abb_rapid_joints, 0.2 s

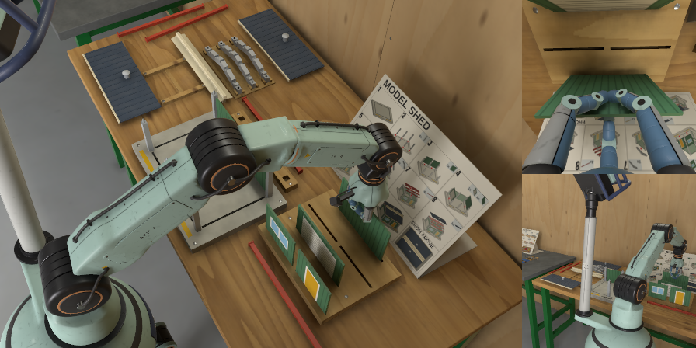R joints 8 41 67 2 61 -68, 616 -81 114, 4 1 -100, 50 86 3, 1, tips 0 -8 145, 6 1 145, -10 5 147. Torso joints 285. Base. Camera 60 -569 1218, 29 51 -81, 87 -49 0
MoveAbsJ [7.7,41.5,67.4,1.8,61.4,-68.3], vmax, fine, tool0;
g_MoveTo 0.6;
Set_thumb [0.0,-8.0,145.0];
Set_index [5.7,1.4,145.1];
Set_middle [-9.6,5.5,146.7];
Set_torso [284.7];
Set_base [0.0,0.0,0.0];

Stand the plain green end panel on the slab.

MoveAbsJ [6.0,38.5,70.9,1.2,61.2,-69.9], vmax, fine, tool0;
g_MoveTo 12.6;
Set_thumb [0.0,7.7,135.3];
Set_index [-15.3,-7.6,130.1];
Set_middle [15.0,-9.2,128.5];
Set_base [0.0,0.2,0.0];
